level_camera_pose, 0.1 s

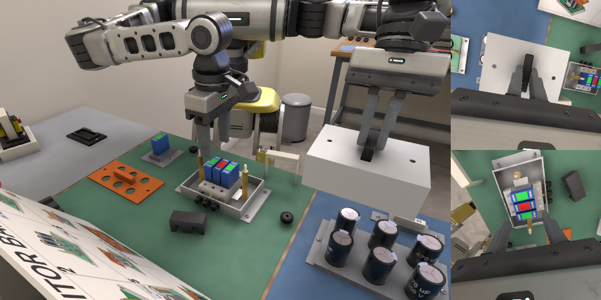R -27 284 467, 0 100 0, -52 0 -85, 57. L 208 202 335, -22 91 -36, -85 0 52, 13. Base. Camera 408, -1 54 84, 100 2 0
R493571367500600500448500415057 L552551334478591464415500552013 B500500500

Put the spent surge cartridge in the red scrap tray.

R496579365500600500448500415056 L552550334478590464415500552000
